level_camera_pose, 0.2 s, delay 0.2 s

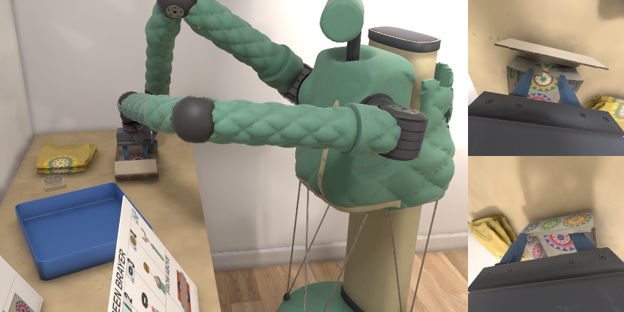R -362 775 1853, -41 91 -6, 91 41 0, 81. L -330 765 1663, -2 100 9, -99 0 -13, 49. Base. Camera 825, 0 41 91, 100 0 0
R410694713459591494591541500081 L417691666498600509401500487049 B500500500

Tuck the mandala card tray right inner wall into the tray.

R409696714467594496594534506078 L418693666499600509401500487051
